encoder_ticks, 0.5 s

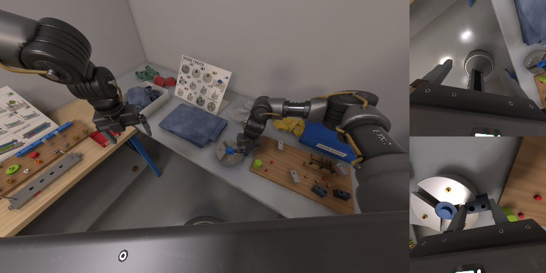R joints 79 32 -104 95 -71 -12 -19, 498 -242 70, 0 -1 -100, -14 -99 1, 52. L joints 129 32 -127 128 -59 18 -168, 431 240 321, 0 0 -100, 22 -98 0, 110. Torso joints 875. Base. Camera 125 -4 712, 60 -3 -80, -6 -100 0
2942,2412,862,3135,1240,1917,1829,52,3519,2412,601,3502,1377,2247,142,110,875,0,0,2048

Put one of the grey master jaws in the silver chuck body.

2943,2391,866,3127,1233,1918,1842,42,3519,2413,601,3503,1377,2247,142,110,875,0,0,2048
